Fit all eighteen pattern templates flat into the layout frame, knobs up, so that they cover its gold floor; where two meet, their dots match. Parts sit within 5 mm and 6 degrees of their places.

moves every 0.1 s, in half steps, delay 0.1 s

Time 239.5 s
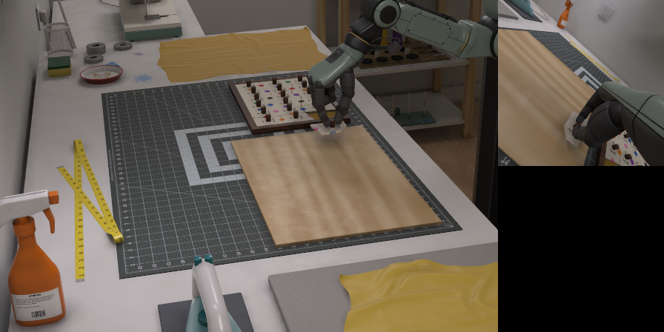C526 R537682686500600500404500470000t519542648i522569650m508554576r487551568e641651728

hold
hold
hold
R499510501
R500518500
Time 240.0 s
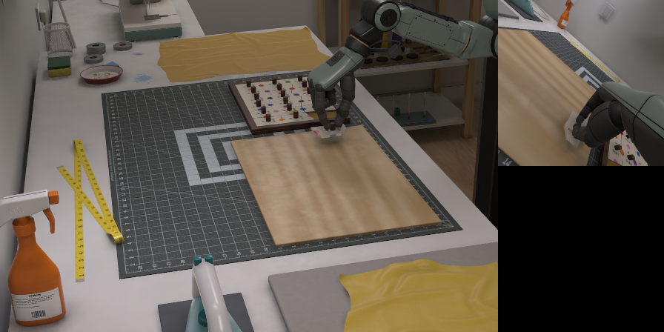C526 R537683685500600500405500470000t519542648i522569650m508554576r487551568e641651728

R500518500
R500514500
R501510501
R500508500
R500506500
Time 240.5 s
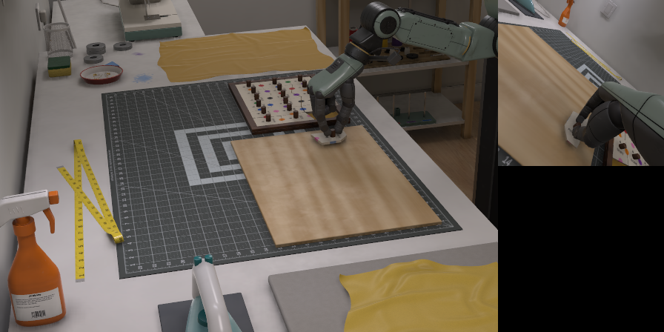C526 R537687685500600500405500470000t519542648i522569650m508554576r487551568e642651729

R500506500
hold
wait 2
Rt501504499i500496499
Rt500499500i500499500
Ri500501500
